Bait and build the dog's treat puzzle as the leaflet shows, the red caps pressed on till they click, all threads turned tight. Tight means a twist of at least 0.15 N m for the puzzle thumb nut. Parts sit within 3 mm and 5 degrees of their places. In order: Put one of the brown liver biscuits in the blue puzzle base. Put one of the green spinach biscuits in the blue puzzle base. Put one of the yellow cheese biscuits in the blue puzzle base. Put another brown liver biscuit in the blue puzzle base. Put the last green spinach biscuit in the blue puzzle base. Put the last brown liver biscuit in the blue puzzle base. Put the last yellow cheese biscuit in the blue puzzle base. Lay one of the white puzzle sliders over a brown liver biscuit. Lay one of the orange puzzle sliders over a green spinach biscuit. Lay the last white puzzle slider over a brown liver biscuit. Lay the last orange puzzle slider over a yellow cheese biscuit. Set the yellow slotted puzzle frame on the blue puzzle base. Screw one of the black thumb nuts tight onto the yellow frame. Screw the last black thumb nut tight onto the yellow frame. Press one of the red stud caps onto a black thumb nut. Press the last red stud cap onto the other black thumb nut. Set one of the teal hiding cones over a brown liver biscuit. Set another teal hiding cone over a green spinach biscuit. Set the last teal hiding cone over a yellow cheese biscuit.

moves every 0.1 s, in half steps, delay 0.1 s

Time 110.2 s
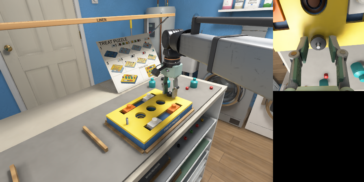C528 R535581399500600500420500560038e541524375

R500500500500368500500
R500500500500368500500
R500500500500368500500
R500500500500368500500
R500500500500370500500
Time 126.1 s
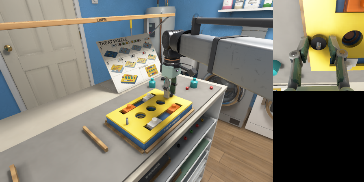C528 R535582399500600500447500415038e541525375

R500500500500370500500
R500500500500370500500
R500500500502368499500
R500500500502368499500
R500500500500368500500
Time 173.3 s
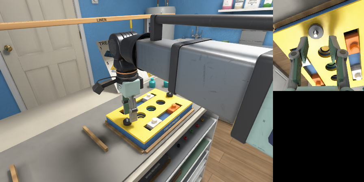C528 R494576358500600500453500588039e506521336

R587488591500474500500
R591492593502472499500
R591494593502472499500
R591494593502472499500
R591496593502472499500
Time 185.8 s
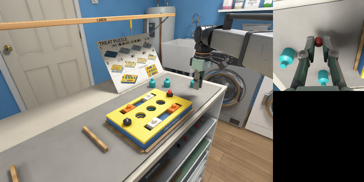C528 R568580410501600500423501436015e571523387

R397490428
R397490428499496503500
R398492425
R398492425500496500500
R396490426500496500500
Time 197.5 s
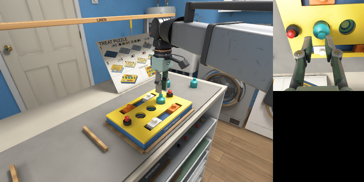C528 R524569391500600500429500429027e532514367

R535496612
R538506613
R536512614
R539516615
R536516614502500499503
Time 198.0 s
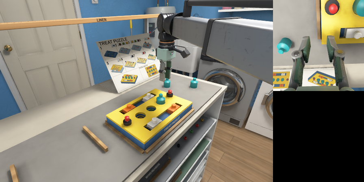C528 R532568416500600500429499429032e539513392

R535518607
R532518596
R527520576
R519520557
R509516531
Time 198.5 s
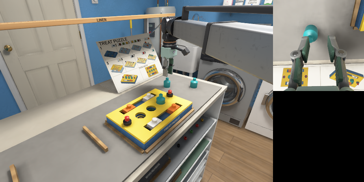C528 R540572439500600500429500429035e545516415

hold
R501502502
hold
hold
R497516504
R495530507
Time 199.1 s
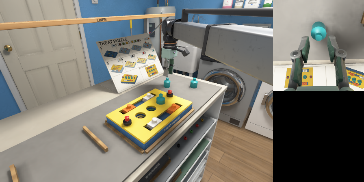C528 R541574443500600500429500429035e546518418

R495538507
R497532504
R498522501
R500514500
hold
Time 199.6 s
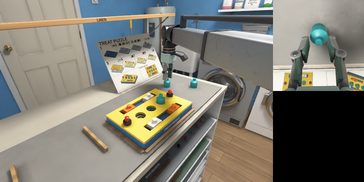C528 R540581444500600500429500429035e545524419

hold
R500500500500500500465
hold
hold
hold
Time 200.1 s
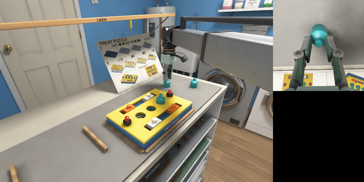C528 R540582444500600500429500429015e545525419

hold
hold
R497474495
R493446486
R482424460
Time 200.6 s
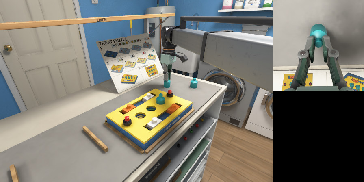C528 R540581444500600500429500429014e545524419

R472424436
R463436411
R459448400
R457462392
R454472389
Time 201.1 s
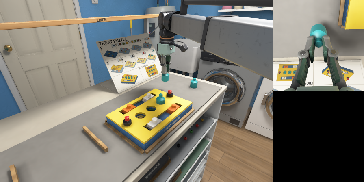C528 R534565429500600501429501429014e539510404

R453478387
R453482387
R453484387
R453486387
R453494387
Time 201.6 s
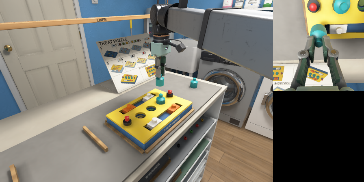C528 R523560403500600501429501429014e531506379

R454504389
R459524404
R468540422
R480550452
R488546475
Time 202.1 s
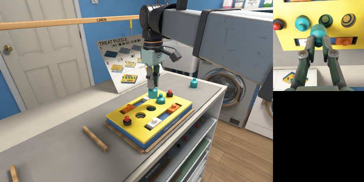C528 R514563380500600501429501429014e523508356

R496532491
hold
hold
hold
R500506500
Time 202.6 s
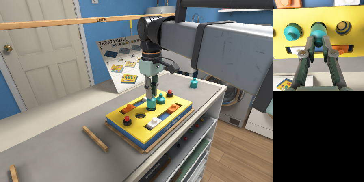C528 R512569376500600500429500429014e522514353

R500514500
R498522501
R498526501
R500526500
R500522500
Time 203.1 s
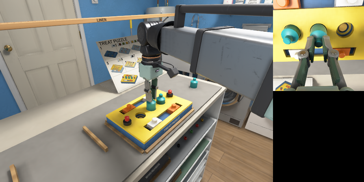C528 R512573376500600500429500429014e522517353

R500514500
R500508500500500500510
hold
hold
hold
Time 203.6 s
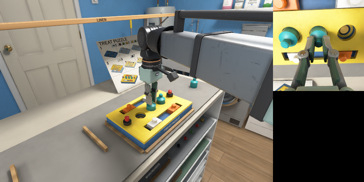C528 R512576376500600500429500429018e522520353

hold
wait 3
R508474507
R518450518500500500503
R545446542
R571462567500500500505
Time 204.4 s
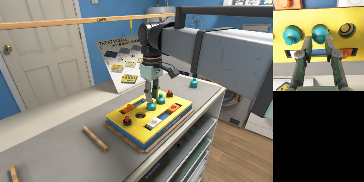C528 R513572378500600500429500429025e523516355

R589484585
R595494592
R595502592
R596506591500500500504
R596508591
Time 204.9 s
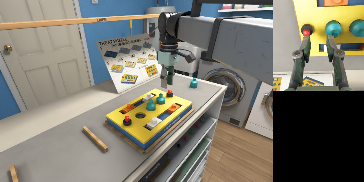C528 R532567396500600500429500429030e539512372

R596510591
R594510590
R594512590
R596512591
R596512591
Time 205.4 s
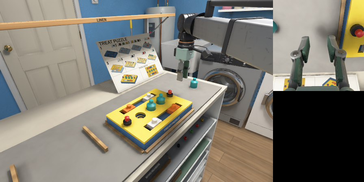C528 R554569417499600500429499429034e558514392

R592512586
R584514579
R568518565
R551520548
R529514528
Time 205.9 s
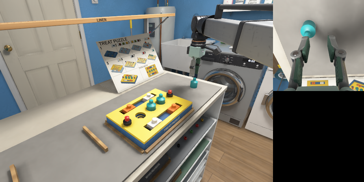C528 R574572436499600500429499429034e575516411

R512508512
hold
hold
hold
R494514501
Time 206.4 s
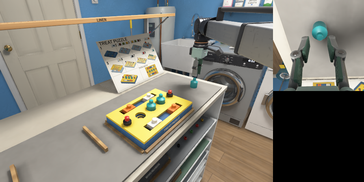C528 R578574439500600500429500429034e578518414

R490530503
R492538502
R496532500
R500522500
R500514500
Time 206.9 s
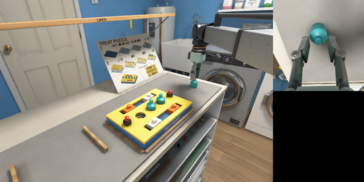C528 R577580439500600500429500429034e577523415

hold
hold
R500500500500500500466
hold
hold
